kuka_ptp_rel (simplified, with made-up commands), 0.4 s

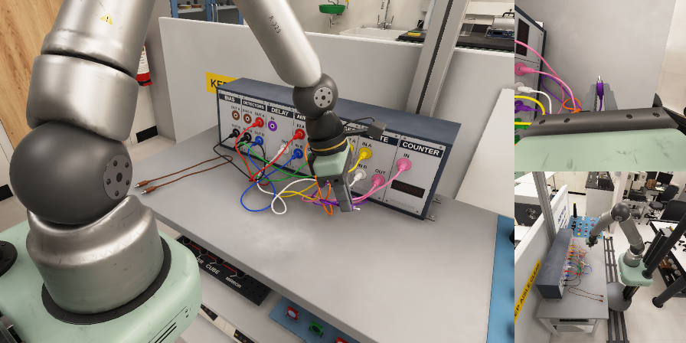R joints -24 34 -48 131 25 14 36, 420 -194 931, 10 -37 -92, -97 -25 0, 12. Torso joints 571. Base. Camera -78 -336 1306, 69 50 -53, 59 -81 1

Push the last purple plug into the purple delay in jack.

PTP_REL {A1 -16.61, A2 -8.68, A3 -1.42, A4 5.13, A5 -8.21, A6 -2.24, A7 -4.65}
GRIP(0.3)
